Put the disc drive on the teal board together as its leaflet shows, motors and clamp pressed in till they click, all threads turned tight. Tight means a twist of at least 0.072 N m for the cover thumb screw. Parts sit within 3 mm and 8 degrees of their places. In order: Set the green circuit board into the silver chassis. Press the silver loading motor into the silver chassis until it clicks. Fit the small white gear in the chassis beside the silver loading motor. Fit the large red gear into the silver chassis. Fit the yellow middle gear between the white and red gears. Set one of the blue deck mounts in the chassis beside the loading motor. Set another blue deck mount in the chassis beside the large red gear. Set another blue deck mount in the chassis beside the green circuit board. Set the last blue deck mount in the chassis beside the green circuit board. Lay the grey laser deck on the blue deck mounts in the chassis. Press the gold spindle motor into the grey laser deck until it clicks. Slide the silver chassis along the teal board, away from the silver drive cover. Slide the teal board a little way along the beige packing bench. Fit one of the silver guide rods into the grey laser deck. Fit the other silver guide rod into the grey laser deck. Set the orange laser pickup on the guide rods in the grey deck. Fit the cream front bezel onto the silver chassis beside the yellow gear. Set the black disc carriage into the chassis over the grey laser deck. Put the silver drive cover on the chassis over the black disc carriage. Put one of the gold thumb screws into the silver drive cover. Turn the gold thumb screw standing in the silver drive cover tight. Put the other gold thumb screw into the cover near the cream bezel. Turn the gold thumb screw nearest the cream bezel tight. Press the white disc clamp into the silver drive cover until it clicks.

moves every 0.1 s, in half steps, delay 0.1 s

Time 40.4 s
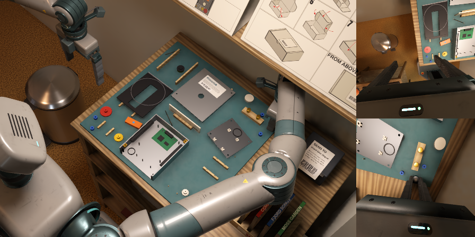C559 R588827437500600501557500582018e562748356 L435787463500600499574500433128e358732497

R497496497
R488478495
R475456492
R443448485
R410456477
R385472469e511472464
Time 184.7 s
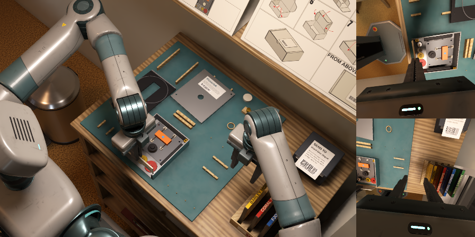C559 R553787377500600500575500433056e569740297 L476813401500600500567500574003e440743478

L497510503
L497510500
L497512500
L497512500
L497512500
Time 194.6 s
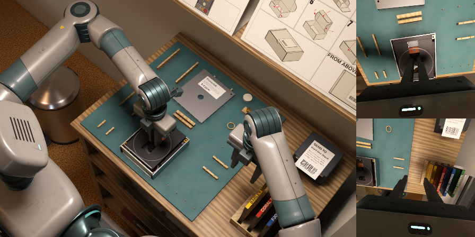C559 R553787377500600500575500433056e569740297 L490817417500600500574500433013e436751482

L499510498
L499510498
L499510498
L497512500
L497516500
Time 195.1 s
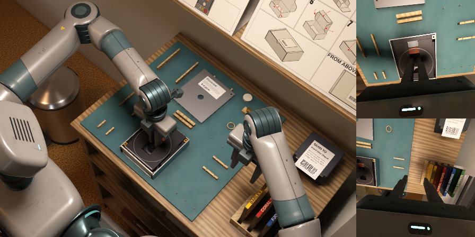C559 R553787377500600500575500433056e569740297 L491819417500600500574500433012e436753482

L497514500
L497498500500500500500
hold
hold
hold
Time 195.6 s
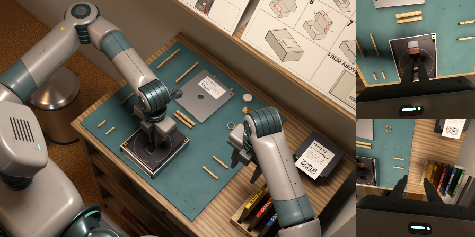C559 R553787377500600500575500433056e569740297 L491819417500600500574500433013e436753482

hold
hold
Re501492502 L497490500498502501500
L496482501
L496482501
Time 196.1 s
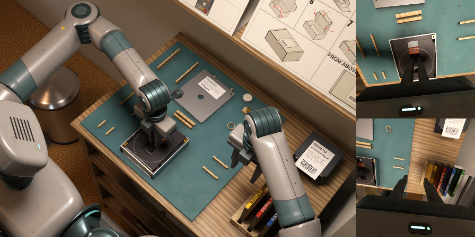C559 R553787377500600500575500433056e569739297 L491818417500600500574500433013e436752482

hold
hold
hold
L499498498
L499500498497498503500
L499504498494498505500
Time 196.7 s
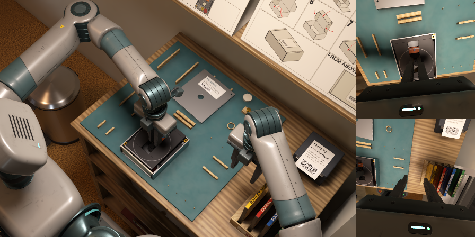C559 R553787377500600500575500433056e569739296 L490817417499600499574500433013e436751482

L497508500
L497510500497500503500
L497510500
L497510500
L497514500
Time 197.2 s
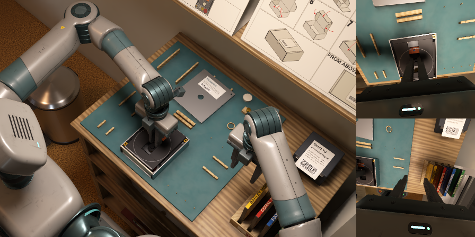C559 R553787377500600500575500433056e569739296 L490819417497600497574500433013e436753482

L497516500
hold
hold
hold
L497490500
L497478500498502501500
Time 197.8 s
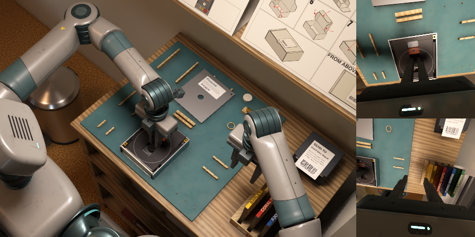C559 R553787377500600500575500433056e569739296 L490820417497600497574500433013e436754482

L497474500
hold
hold
hold
hold
L499500498497500503500
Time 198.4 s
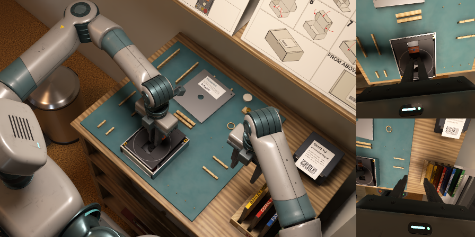C559 R553787377500600500575500433056e569739296 L490817417497600497574500432013e436752482

L497502497491500508500
L497506497489500509500
L496508498
L497512500
L497512500
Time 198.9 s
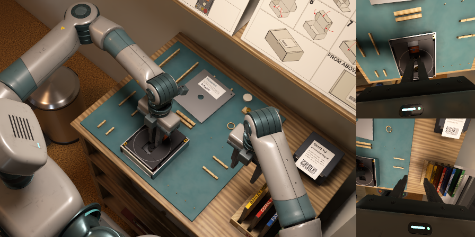C559 R553787377500600500575500433056e569739296 L490818416492599492574500432013e436754482

L497512500
L497512500500498500500
L497510500
hold
hold
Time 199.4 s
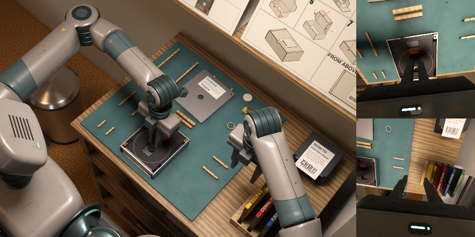C559 R553787377500600500575500433056e569739296 L490821416492599492574500433013e436756482

L497502500500500500496
hold
hold
hold
L497492500
L502470506
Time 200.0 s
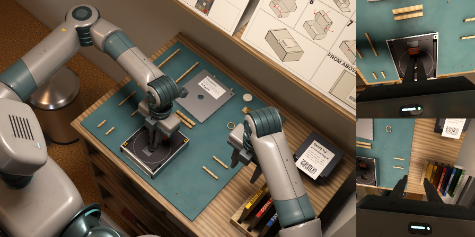C559 R553787377500600500575500433056e569739296 L490821416492599492574500433008e436756482

L509448516498494501500
L526456543490464506500
L545480569479426512500
L561504587468398514500
L570510595462384511500
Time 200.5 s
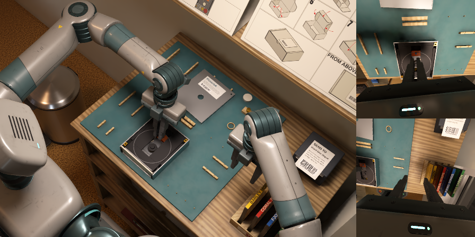C559 R553787377500600500575500433056e569739296 L496815424491598482589500454008e431756485

L574512597461380504500e430544535
L577512597461380497500
L581510599464378489500
L581512602466384484500
L569518591476410484500
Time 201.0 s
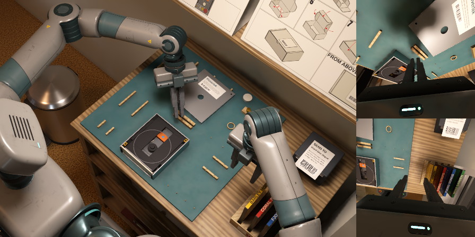C559 R553787377500600500575500433056e569739296 L513817445519588457591501541008e415766492

L552524571484442487500
L532518541492470491500
L513510518
hold
L497498500502500499500
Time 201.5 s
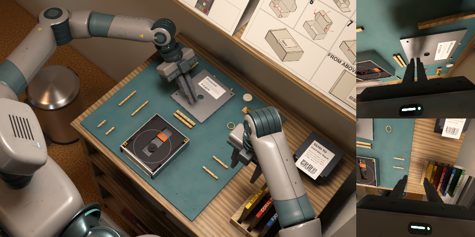C559 R553787377500600500575500433056e569739296 L522821457540582458571501570008e410771494

L499498498
L499498498502500499540
L499498498500500500540
L497498500500500500540
L497498500500500500526
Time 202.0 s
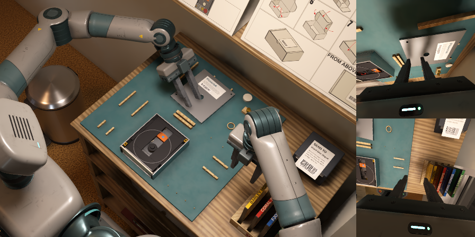C559 R553787377500600500575500433056e569739296 L522821457540582459571500570059e410771494

hold
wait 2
L499500498
L500504497502500499500
L500508497
L499510498
